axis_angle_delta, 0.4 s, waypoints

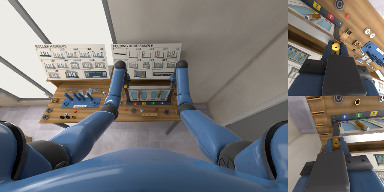R 639 -253 254, 0 0 -100, -10 99 0, 27. L 631 156 256, 0 0 -100, -40 91 0, 27. Base. Head 0 58. Camera 100 0 956, 53 0 -85, 0 -100 0

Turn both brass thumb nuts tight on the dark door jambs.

right position: 0.0 0.0 0.0; rotation: -0.01 0.08 1.00 1.2; gripper: 4.2
left position: 0.0 0.0 0.0; rotation: 0.23 0.54 -0.81 0.2; gripper: 0.0
base: 0.0 0.0 0.0
